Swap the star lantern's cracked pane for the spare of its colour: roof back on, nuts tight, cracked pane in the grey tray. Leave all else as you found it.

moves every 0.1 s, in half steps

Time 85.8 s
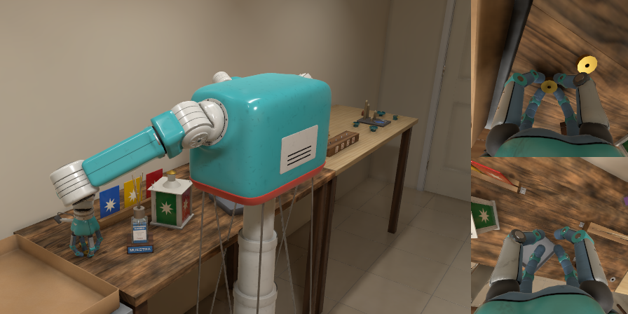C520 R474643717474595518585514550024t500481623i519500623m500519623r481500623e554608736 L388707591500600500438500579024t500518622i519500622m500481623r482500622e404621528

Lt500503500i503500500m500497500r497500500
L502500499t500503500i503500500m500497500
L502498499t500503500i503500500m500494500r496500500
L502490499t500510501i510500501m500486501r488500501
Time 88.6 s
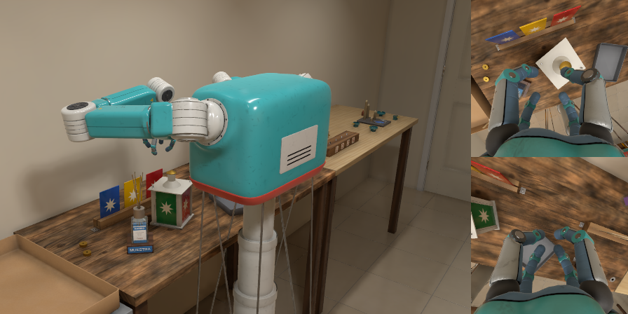C520 R474643717474595518585514550024t500481623i519500623m500519623r481500623e554608736 L439636647490595529518473595050t500532623i531500623m500468623r468500623e397595574

L561530565499518498500
L543544544500516500500
L524550523501512502500
L510546508501508502500
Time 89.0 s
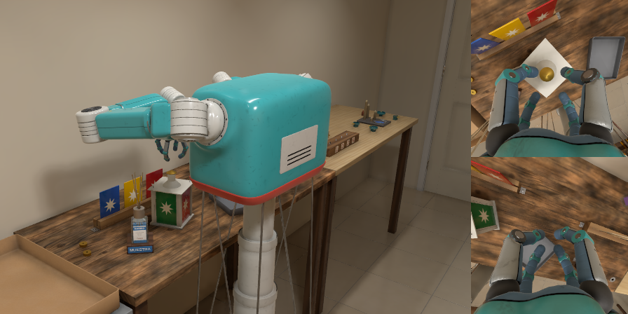C520 R474643717474595518585514550024t500481623i519500623m500519623r481500623e554608736 L447646656493596528528474593050t500532623i531500623m500468623r468500623e403600586

L503536501
L502524499500502500500
L502512499
L502504499
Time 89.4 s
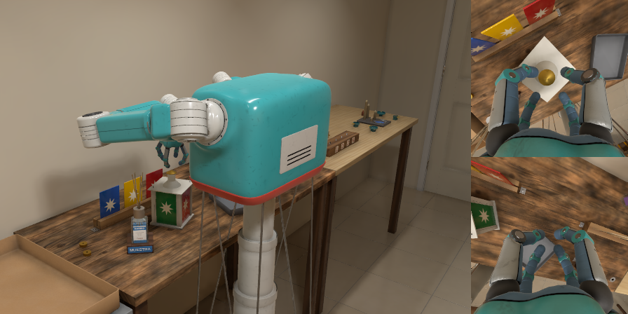C520 R474643717474595518585514550024t500481623i519500623m500519623r481500623e554608736 L447651656493596529529475592050t500532623i531500623m500468623r468500623e403604586

hold
hold
L502506499
L501516497
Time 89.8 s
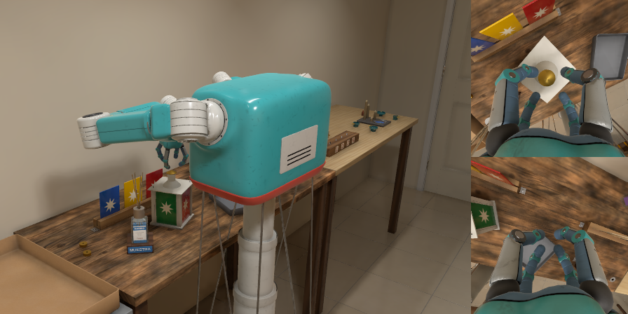C520 R474643717474595518585514550024t500481623i519500623m500519623r481500623e554608736 L447652656494596529529474592050t500532623i531500623m500468623r468500623e403604585

L499530498
L497540499
L499544498
L501542497t500496500i496500500m500504500r504500500
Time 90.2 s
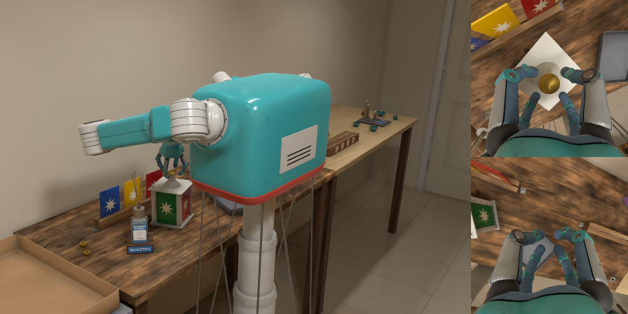C520 R474643717474595518585514550024t500481623i519500623m500519623r481500623e554608736 L446662656493596529529475592050t500531623i531500623m500468623r468500623e404609584

L502530499t500488500i488500500m500512500r512500500
L500518500t500488500
L502508499t500492500m500509500
L502502499t500496498i494500497m500506497r506500497
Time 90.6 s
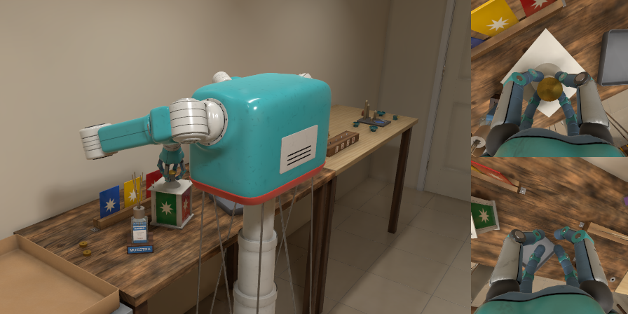C520 R474643717474595518585514550024t500481623i519500623m500519623r481500623e554608736 L446666656493596529529475592029t500521624i521500623m500478623r479500623e405612584

Lt500492495i488500494m500512494r512500494
Lt500488493i483500490m500518490r517500490
Li484500492r516500492
hold
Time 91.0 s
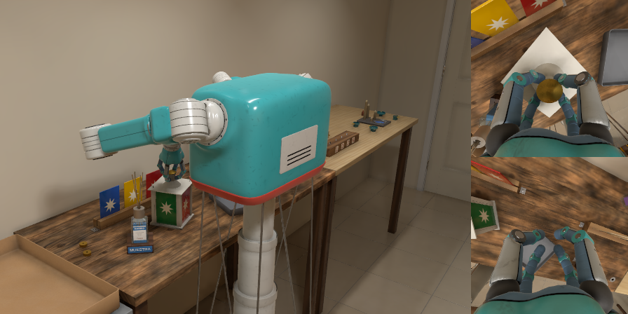C520 R474643717474595518585514550024t500481623i519500623m500519623r481500623e554608736 L446666656493596528529475592024t500518621i518500621m500480621r482500621e405612584

hold
L502492499i484500492m500517491r516500492
L501486497t500490495m500518491
L498478497i483500491r517500491
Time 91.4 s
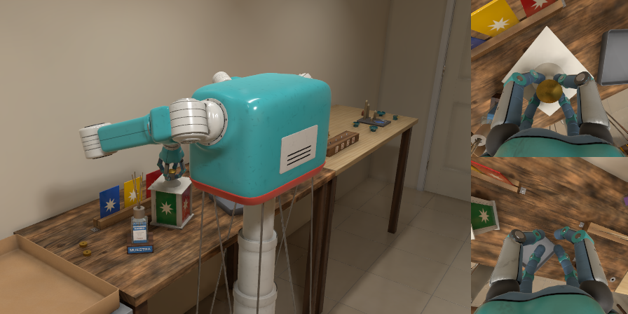C520 R474643717474595518585514550024t500481623i519500623m500519623r481500623e554608736 L446665656493596528530475592024t500518621i518500621m500480621r482500621e405612584

L494468494m500519490
R501498497 L481460488500498500500
R499498491 L464462480500494500500
R495500477 L442470467500490500500
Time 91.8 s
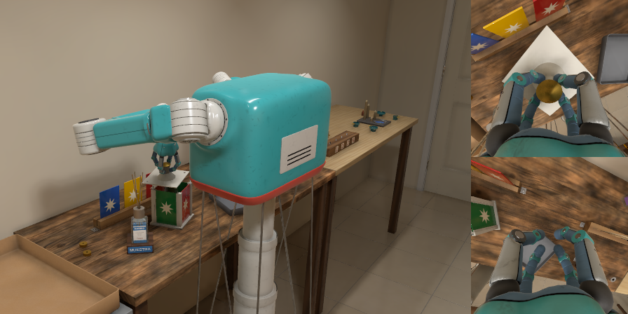C520 R474643716474595518585514550024t500481623i519500623m500519623r481500623e554608736 L440657653493596528527474593024t500517621i518500621m500481621r482500621e402607580

R492502460497498499500 L422482457500488500500
R485506437496498500500 L407492449500486500500
R479510417494500501500 L400500444500486500500
R476512400490500504500 L399504443501484502500
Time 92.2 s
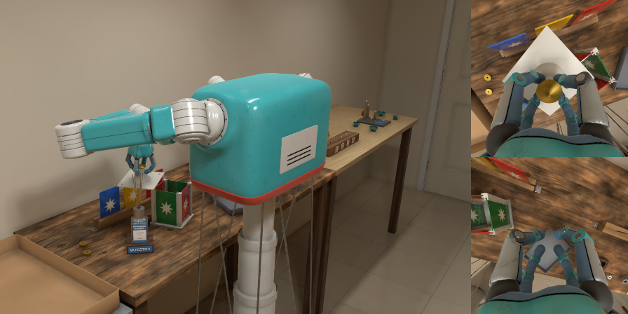C520 R470645701473595514585516550024t500481623i519500623m500519623r481500623e545612733 L419657642490596528517474595024t500517621i518500621m500481621r482500621e396604563

R473512387488498503500e426516475 L403504445499484503500
R472512381487498498500e416508470 L418502454500488500500
R470514380488498491500e405498464 L434500465500490500500
R470516382488500481500e395484455 L458500477500492500500
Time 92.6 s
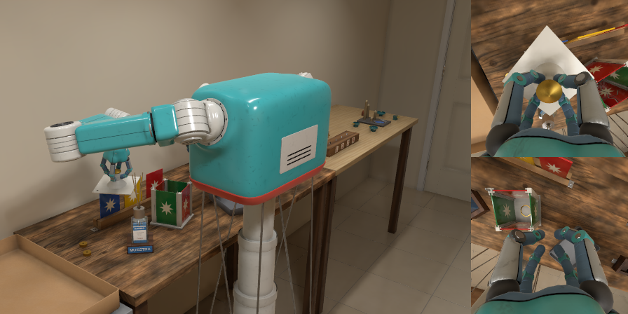C520 R464649674477597505585517550024t500481623i519500623m500519623r481500623e526614726 L402658632487596526508475596024t500517621i518500621m500481621r482500621e394601548

R471520391489500474500e395480445 L477498486
R476526407492500472500e411492440 L490496492
R482530424493500474500e433496445 Lt500491496i483499491r518499491
R489532448496500482500e456492463 L503496501
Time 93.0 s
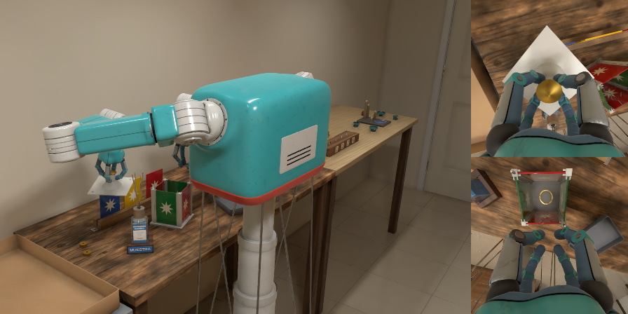C520 R459656655497600500587502549024t500481623i519500623m500519623r481500623e506612714 L399658631487596526507475596024t500517621i518500621m500481621r482500621e394601545

R494532471498500492500e479502478
R499524487498500497500e494508490 Li483499491r518499491
R501514494e500506496 Li483499491r518499491
Re502504499 Li483499491r518499491
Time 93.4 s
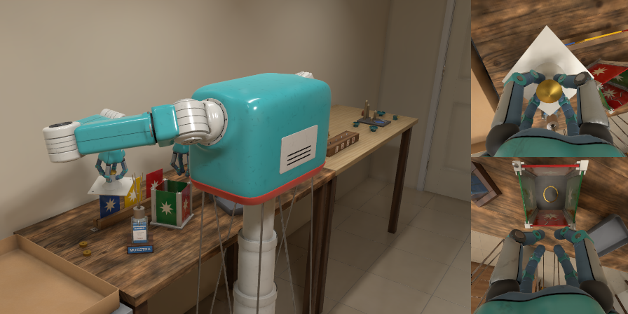C520 R458661653500600499587500549024t500481623i519500623m500519623r481500623e503612711 L399658631487596526507475596024t500517621i518500621m500481621r482500621e394601546

Li483499491r518499491
Li483498491r518498491
Li483498491r518498491
R503500501 Li483498491r518498491
R503508501 Li483498491r518498490
